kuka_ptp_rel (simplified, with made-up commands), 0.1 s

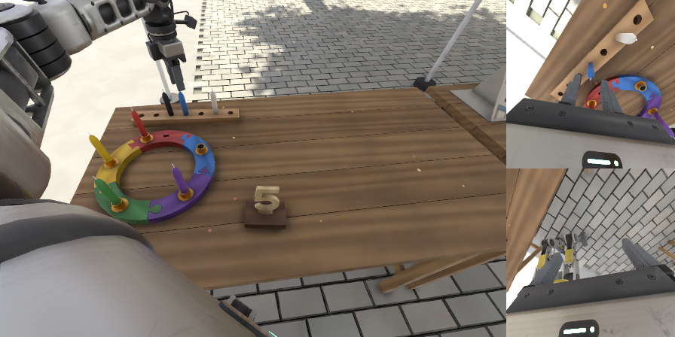R joints -6 104 31 121 -65 103 -142, 306 -352 287, 0 0 -100, 0 -100 0, 110. L joints 88 61 -85 53 -93 91 -31, 494 531 135, 0 0 -100, -40 -92 0, 37. Torso joints 389. Base. Head 31 50. Camera 106 40 457, 55 33 -77, 52 -85 0

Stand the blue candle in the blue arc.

L: PTP_REL {A1 -0.71, A2 -0.04, A3 -0.03, A4 -0.09, A5 0.12, A6 -0.73, A7 -0.05}
